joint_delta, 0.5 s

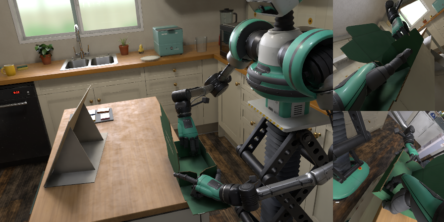R joints 19 37 -38 116 57 -86 -43, 332 -102 897, 1 -23 -97, -2 97 -23, 33, tips 15 28 125, 23 76 126, 6 76 125, -10 40 66, -22 39 60. L joints -19 16 0 102 92 -47 -88, 380 126 840, 38 -47 -80, -49 63 -60, 0, tips 113 -54 57, 21 -44 62, 6 -46 60, -19 -145 97, -24 -37 54. Torso joints 360. Base. Camera 602 919 1516, -16 -91 -39, -98 20 -8

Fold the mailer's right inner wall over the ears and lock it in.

R499508505497506500492475t501511496i500491498m500494499r500501496l501501496 L509492500475511496472500t497497506i499502502m500501502r504499498l500499501 B500500500
